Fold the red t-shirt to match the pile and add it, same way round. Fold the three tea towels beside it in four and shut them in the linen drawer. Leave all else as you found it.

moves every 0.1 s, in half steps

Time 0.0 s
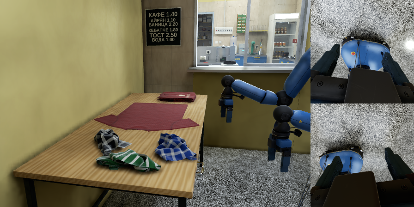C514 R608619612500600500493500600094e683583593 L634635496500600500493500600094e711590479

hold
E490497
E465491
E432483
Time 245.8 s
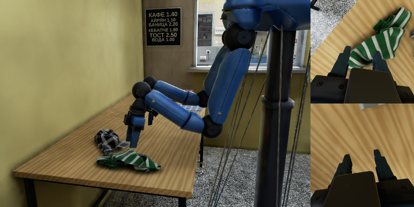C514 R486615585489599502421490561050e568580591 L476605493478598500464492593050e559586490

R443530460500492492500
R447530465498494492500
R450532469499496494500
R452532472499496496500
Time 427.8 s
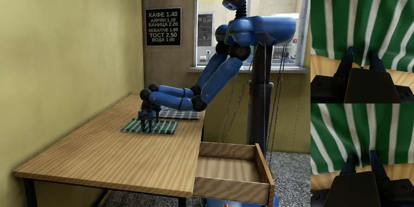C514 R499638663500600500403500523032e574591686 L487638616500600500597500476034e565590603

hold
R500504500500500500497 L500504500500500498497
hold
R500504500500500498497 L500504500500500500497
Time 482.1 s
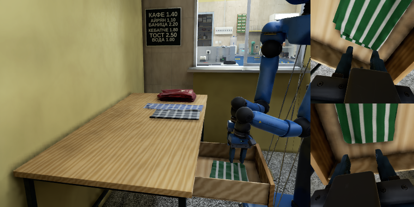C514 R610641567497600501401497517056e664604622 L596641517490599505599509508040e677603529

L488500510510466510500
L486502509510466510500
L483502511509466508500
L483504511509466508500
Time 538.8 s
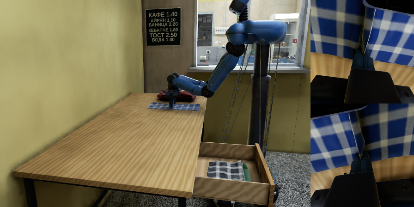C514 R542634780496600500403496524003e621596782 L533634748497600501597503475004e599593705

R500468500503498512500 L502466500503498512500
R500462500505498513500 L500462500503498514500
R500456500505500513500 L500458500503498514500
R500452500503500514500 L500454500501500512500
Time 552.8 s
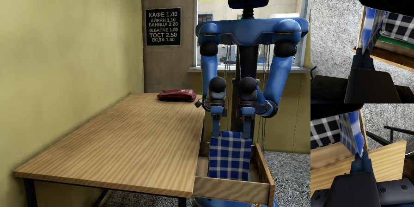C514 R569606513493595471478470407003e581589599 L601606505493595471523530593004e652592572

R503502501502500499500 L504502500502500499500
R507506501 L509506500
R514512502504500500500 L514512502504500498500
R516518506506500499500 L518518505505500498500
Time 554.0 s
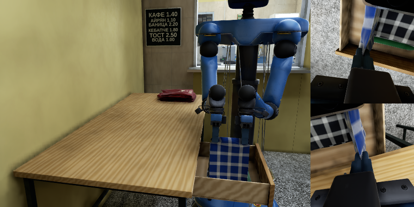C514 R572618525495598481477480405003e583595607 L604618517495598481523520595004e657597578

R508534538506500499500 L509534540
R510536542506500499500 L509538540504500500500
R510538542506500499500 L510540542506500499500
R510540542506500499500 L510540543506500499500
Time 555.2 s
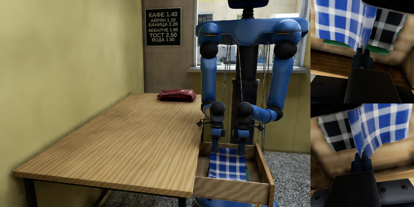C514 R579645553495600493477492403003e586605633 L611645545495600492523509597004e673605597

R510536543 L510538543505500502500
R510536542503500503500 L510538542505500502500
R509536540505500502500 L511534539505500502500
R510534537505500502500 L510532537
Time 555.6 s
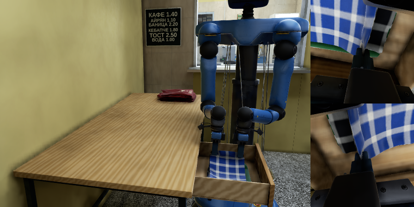C514 R581653562493600496477494403003e587606642 L613653554493600496523506597004e679607603

R508532534505500502500 L508532534504500500500
R507530530505500502500 L506530528505500502500
R504528524504500500500 L506526524505500502500
R504524520504500500500 L505524522505500502500
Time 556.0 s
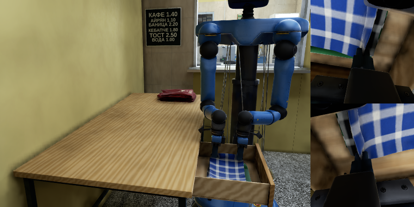C514 R582659568493600499477498403003e587607647 L615659560492600499523503597004e684607606

R504520518505502502500 L504522520
R503518516 L504520514504500500500
R502514510503500501500 L504514509
R502508505 L502506505
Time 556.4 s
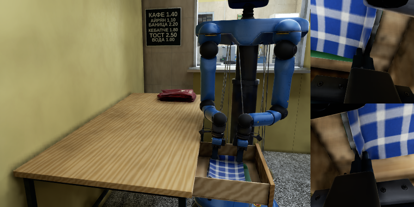C514 R583663570491600502477500403003e587607649 L615663563492600502523500597004e685607608

hold
L500500500
R500500500
L500500500
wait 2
R501502502500500500540 L501502502500502500540
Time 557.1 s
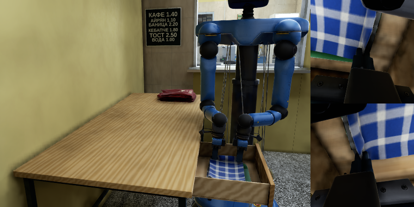C514 R583663571491600502477500403003e587607649 L615663563492600502523500597004e685607608

R501504506500500500540 L502504505501502502540
R503504512500500500540 L503504512500500500540
R503502516500500500540 L504504518500500500540
R505500522500500500540 L506502524500500500540
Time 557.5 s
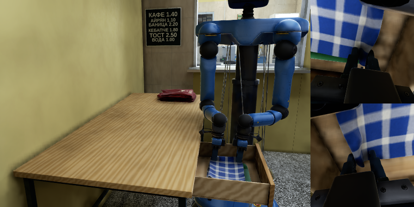C514 R584664573491600502477499403039e587607652 L616664566492600502524500597028e687607609

R508500527502500499528 L507500525500500500539
R508500527 L505498526
R503498523500500500500 L503498523
R502496514 L504496514
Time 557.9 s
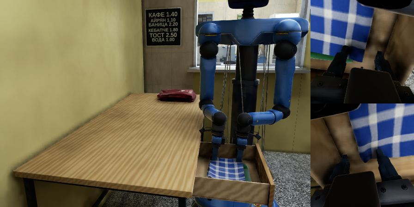C514 R585664579492600502477500403060e587607657 L617664571492600501524501597060e691607611

R502492505 L502490505
R501480502 L503480501
R500468500 L502468499
R500460500 L502460499
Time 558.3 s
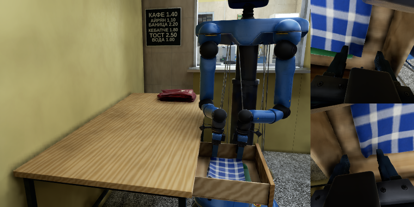C514 R585659579492600502477500403060e587607658 L618658571492600502524501597060e691607611

R499456498 L504456498
R498454496496500500500 L507454495496498500500
R496454491490500502500 L508454488489498500500
R489454481486500502500 L509454476487500501500
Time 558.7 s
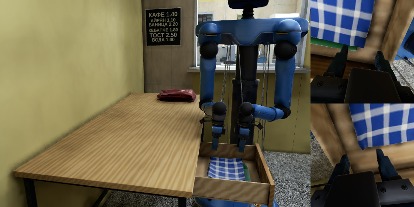C514 R584648577491600497477494403060e587607658 L619648569491600496523506597060e691607611

R484452470485498500500 L511452465486500502500
R481450458486498502500 L513450450485500500500
R478448451486500502500 L515448439485500500500
R473446444486500502500 L514446433485498500500
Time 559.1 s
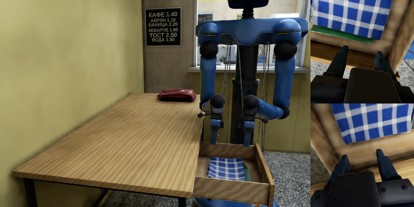C514 R580637568490598485477483404060e587607653 L622637558490598485523517596060e689607610

R473448444486500502500 L515448434485498500500
R480458454487500501500 L512460449487500501500
R487474471 L510474467
R494488487 L504486485496500500500
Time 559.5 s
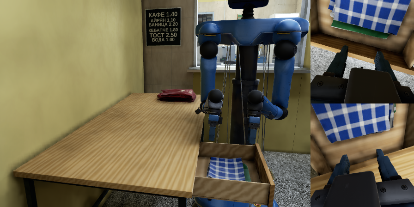C514 R576629559490597478478477405060e587607644 L624629548489597478522524595060e685607608

R498496496498500501500
hold
hold
R496498502 L505500498503496503476
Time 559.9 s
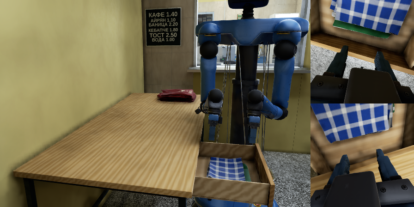C514 R576629559489597478478476406060e587607644 L624629548489597477522524594060e685607608

R490498502 L510500493507490506500
R480496504 L519500489509482511500
R472494506498502501500 L527500486513476514500
R470492507498504501500 L530500484514472516500
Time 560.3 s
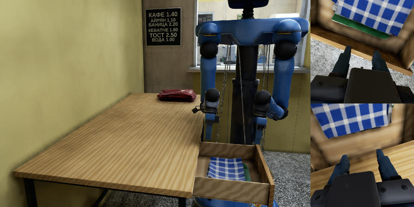C514 R571628560489597477477475406060e587607645 L629629545483597484505517598040e686607608

R468492507499504503500 L532498484516472517500
R467492506 L531500482516472517500
R467492506498502501500 L529500483516470517500
R467492506498504501500 L528500483516470517500
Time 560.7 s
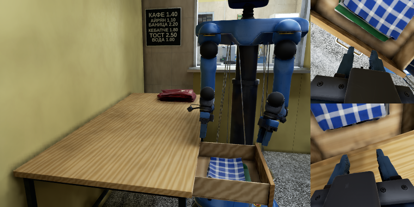C514 R563626562488596476475474407060e586607645 L636629541473596491481504598036e687607609

R467494506 L528500483514470518500
R467492506499502503500 L526500484514470518500
R468492507499502503500 L526500484516472517500
R468492507499504503500 L525500482518474516500
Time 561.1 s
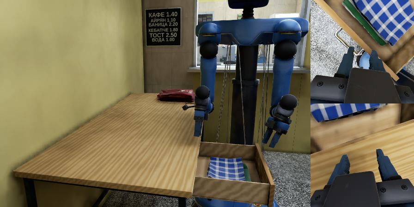C514 R556625563486596476474473407060e585607644 L642629537462592496461488591036e687607610

R469492505 L523502483522474516500
R469492505498502501500 L525506482524476516500
R469494505498502501500 L526510480524478516500
R470494507499504503500 L527516482524478516500
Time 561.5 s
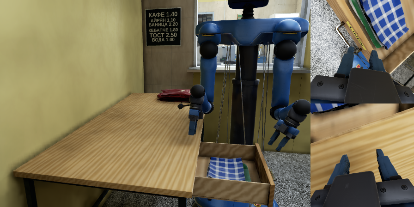C514 R549623564485596475472472408060e584607644 L647631533450587504448466579036e686607606

R472494506 L525518482524478516500
R470492507498502501500 L523522483527478517500
R470492507498502501500 L521526482527478517500
R469492505499502503500 L519528483524478516500
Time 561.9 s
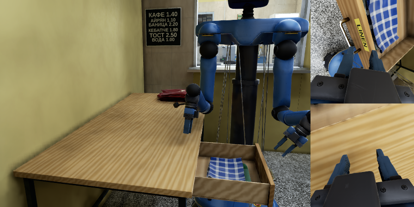C514 R543622566483595474471470409060e583606643 L652636529438578512442445560036e686607601

R467492506499504503500 L516532486524478516500
R467492506 L511534486524478516500
R466492506498502501500 L508536488524478516500
R464492507498504501500 L501542493527480517500
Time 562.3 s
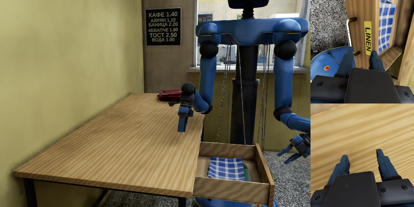C514 R535620567482595474469469410060e581606641 L655644526427567515442428538036e687606598

R462492508 L497548493528484518500
R459492507499504503500 L495556493528488518500
R461492506 L496560495527488517500
R472492506499502503500 L495550498520490511500
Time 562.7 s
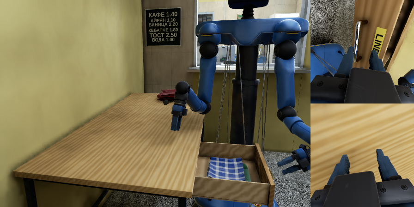C514 R527618568480594473467468411060e578606639 L653657525417552520450415515036e689605591

R482494504 L496532500511494506500
R490496502 L498514501
hold
L500500500500500500500
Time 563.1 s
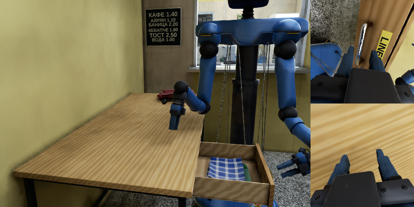C514 R525618569479594473467468411060e577605639 L653660525416550520451414512036e689605588

hold
hold
L486508504
L473518508
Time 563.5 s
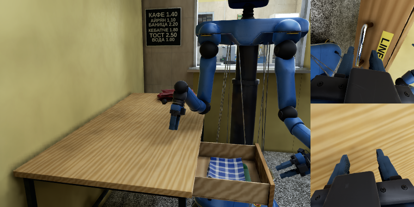C514 R525618569479594473467468411060e578605639 L651661526416550520451413512036e689605588

L467522510
L466522508
L466522508
L470520507
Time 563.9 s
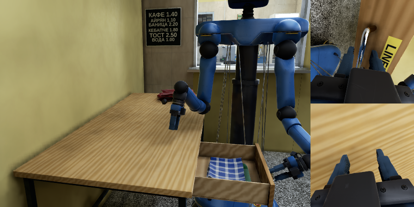C514 R525618569479594473467468411060e578605639 L643666528416550520451413512036e688605589

L482512504
hold
L500498500
hold
L501500502500500500464
hold
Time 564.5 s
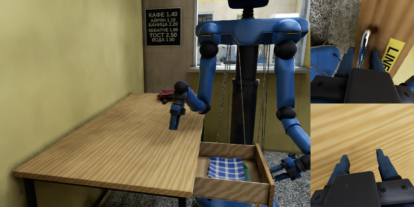C514 R525618569479594473467468411060e578605639 L642667528416550520451413512036e687605589

hold
hold
hold
hold
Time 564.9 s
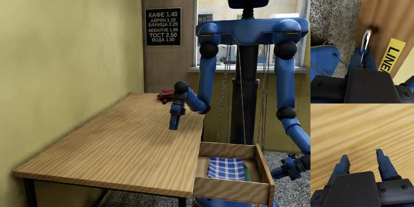C514 R525618569479594473467468411060e578605639 L642667528416550520451414511012e687605589

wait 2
L492498501
L480498504
L460498509
L443498514
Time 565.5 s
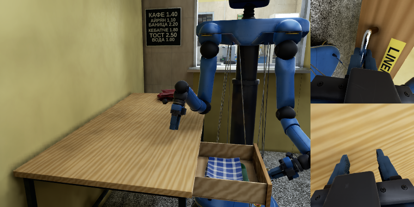C514 R526618568479594473467468411060e578605638 L638667529416551520451414511012e687605590

L435498516
L433498516
L433498516
L433498516
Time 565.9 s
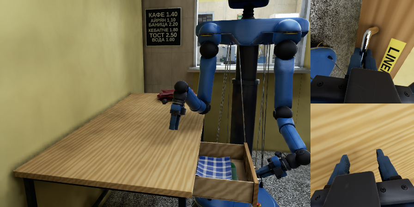C514 R525618569479594473467468411060e578605639 L625667532416551520450414511012e684606593

L433498516
L433498516
L431498517
L431498517
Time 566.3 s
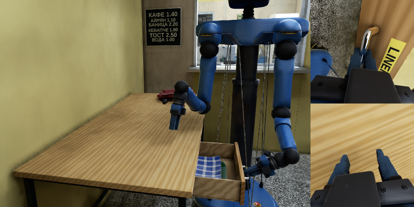C514 R526618569479594473467468411060e578605639 L612667535416551520450414511012e682606594

L433498516
L433498516
L433498516
L433498516
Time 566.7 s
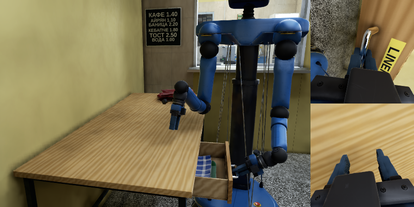C514 R526618569479594473467468411060e578605639 L600667538416551520450414511012e680606593

L433498516
L433498516
L433498516
L433498516
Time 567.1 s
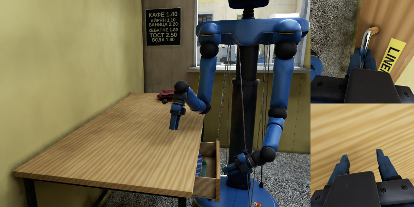C514 R526618569479594473467468411060e578605639 L587667541416551520451414511012e676605591

L431498517
L431498517
L434498518
L434498518
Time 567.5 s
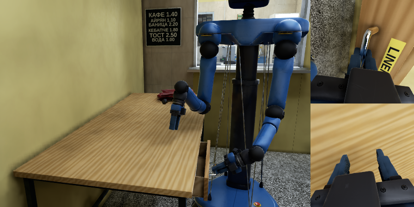C514 R526618569479594473467468411060e578605639 L574667544416550519451414511012e670604589

L434498518
L437498517
L452498515
L467498510
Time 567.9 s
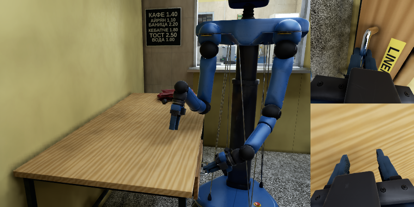C514 R525618569479594473467468411060e578605639 L565667546416550519451414511012e664602586

L479498507
hold
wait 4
L487498506
L484498507
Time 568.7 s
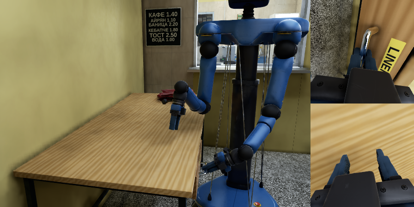C514 R526618569479594473467468411060e578605639 L564667546416550519451414511012e663601585

L477498508
L472498510
L470498511
L472498510
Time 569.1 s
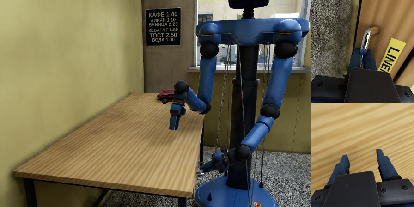C514 R526618569479594473467468411060e578605639 L560667547416550520451414511012e661600584

L477498508
L481498506
L481498506
R496502502
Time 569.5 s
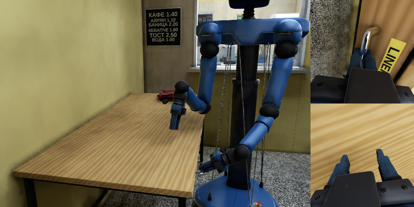C514 R526618568479594473467468411060e578605639 L559667547416551520451414511012e660600584

hold
hold
L485498506499502503528
L489498505
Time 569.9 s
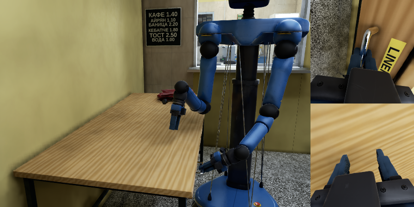C514 R526618569479594473467468411060e578605639 L559667547416550520451413511012e660600584

L493498505
L499500503
L506498499
L504498498500500500500
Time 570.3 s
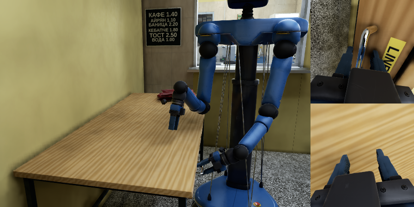C514 R525618569479594473467468411060e577605639 L558667548416550520452413512040e660600584

hold
hold
L512492497
L528484494
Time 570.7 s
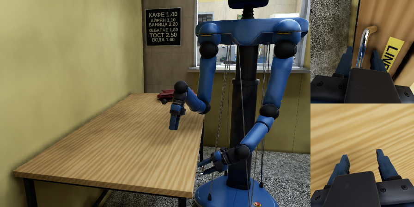C514 R525618569479594473467468411060e578605639 L561666547416550520451413512040e661600584

L548472490
L565458484499500498500
L573450483498500490500
L573446483497500484500
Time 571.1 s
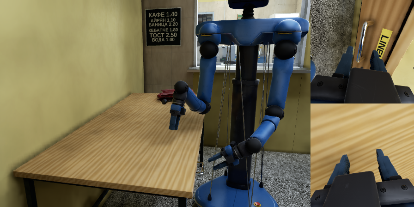C514 R525618569479594473467468411060e578605639 L575657544418555519447416513040e671604591

L572442484496500480500
L570440485496500480500
L567440484496500480500
L560442487496502482500
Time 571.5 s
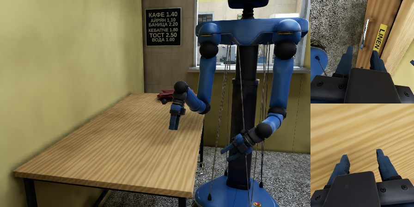C514 R525618569479594473467468411060e578605639 L590643540427567517435426516040e678606596

L543454490496502486500
L527470492499500492500
L512486497500500496500
hold
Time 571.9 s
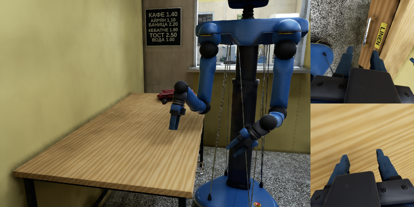C514 R525618569479594473467468411060e578605639 L596638539431571516431430516040e679606597

hold
hold
E499499
E486495
E462487
